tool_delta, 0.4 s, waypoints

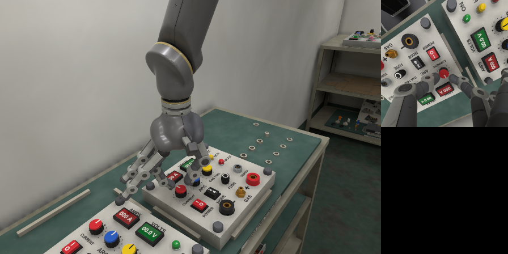R -45 395 477, -3 100 -1, -96 -4 -29, 20, tips 0 -23 176, 30 125 157, 0 21 178, -30 121 161. Base. Camera 501, -2 48 88, 100 5 0

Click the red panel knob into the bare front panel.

R500500498500500500485t500508500i500500500m500492500r500504496 B500500500
